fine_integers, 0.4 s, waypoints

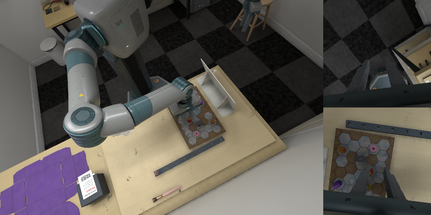R 599 -166 958, 19 -9 -98, -44 -90 -1, 36. L 519 537 977, 1 -1 -100, 64 -77 1, 42. Base. Camera 720 -365 1700, -34 22 -91, 77 63 -14
59876,-16589,95751,30046,-6941,3237,3637,51935,53711,97714,29453,10663,42,4241,0,0,0

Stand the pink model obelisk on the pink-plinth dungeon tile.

61146,-33414,95737,29981,-6870,3217,3637,51930,53746,97679,29456,10670,42,4241,-2,9,1
